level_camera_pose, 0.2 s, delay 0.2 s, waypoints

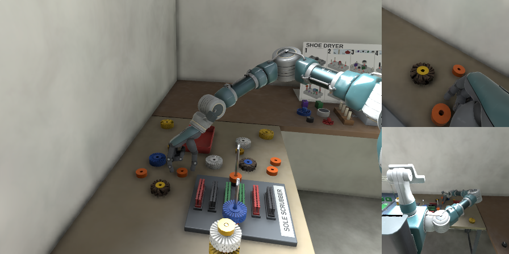R -24 513 719, 4 93 -37, -99 0 -10, 33, tips 15 13 124, 15 80 126, 6 44 74, -10 40 66, -21 39 60. Base. Camera 538, 0 45 89, 100 -1 0
R494628430504593463401500490033t500500500i500500500m500500500r500500500l500500500 B500500500

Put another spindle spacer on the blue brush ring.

R494630430503593463400500491019t500508500i500486500m500500499r500500499 B499500500
